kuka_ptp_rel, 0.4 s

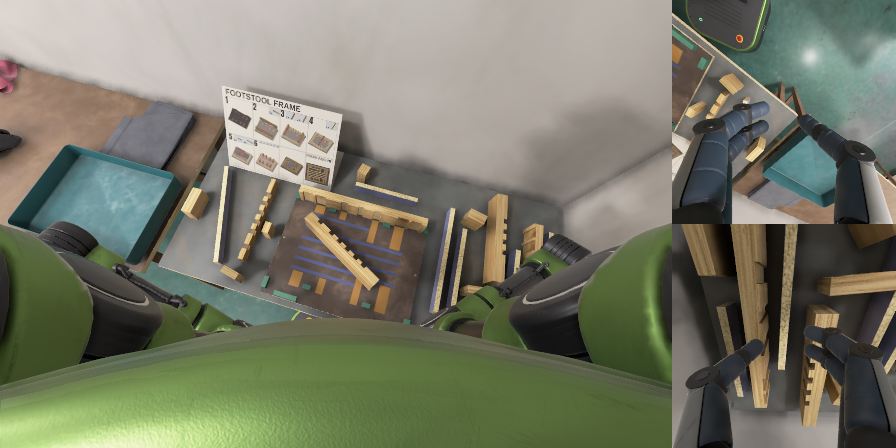R joints 59 -5 98 -28 -63 -133, 248 -587 917, 1 0 -100, 17 99 0, 45, tips 0 -32 145, 12 30 147, -12 30 147. L joints 59 -13 139 -30 -97 -141, 189 501 1114, 0 0 -100, -32 95 0, 33, tips 0 25 145, 12 -24 147, -12 -24 147. Torso joints 799. Base. Head 0 69. Camera 87 0 1778, 36 0 -93, 0 -100 0

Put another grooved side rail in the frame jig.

R: PTP_REL {A1 2.46, A2 2.75, A3 -5.35, A4 -1.07, A5 1.67, A6 2.22}
R: GRIP(44.9)
L: PTP_REL {A1 0.04, A2 0.04, A3 -0.07, A4 0.03, A5 0.02, A6 -0.02}
L: GRIP(32.7)
